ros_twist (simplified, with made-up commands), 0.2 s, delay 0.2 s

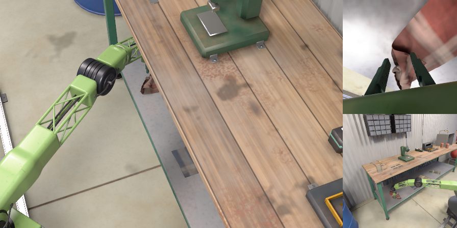R 1182 61 255, 0 0 -100, 28 -96 0, 50. Base. Camera -213 -907 2168, 51 32 -80, 53 -85 0

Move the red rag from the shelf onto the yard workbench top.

twist: {linear: {x: -0.004, y: 0.000, z: -0.010}, angular: {x: 0.00, y: 0.00, z: 0.00}}
gripper: {position: 0.025}
cmd_vel: {linear: {x: 0.000, y: 0.000}, angular: {z: 0.00}}
